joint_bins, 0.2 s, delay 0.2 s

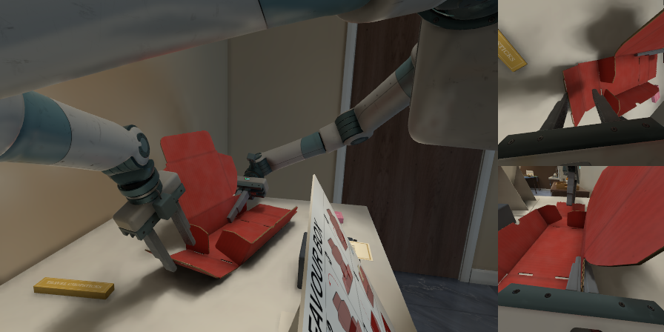R joints 48 33 -72 57 133 -66 78, 611 -127 18, -12 88 -46, 99 11 -6, 3. L joints 67 52 -97 111 81 -49 61, 505 170 68, 1 -45 -89, 8 -89 45, 56. Torso joints 815. Base. Camera 54 575 393, 55 -80 -23, -82 -57 2

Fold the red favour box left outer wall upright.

128 128 128 128 128 128 128 0 128 128 128 128 129 128 126 111 128 128 128 128
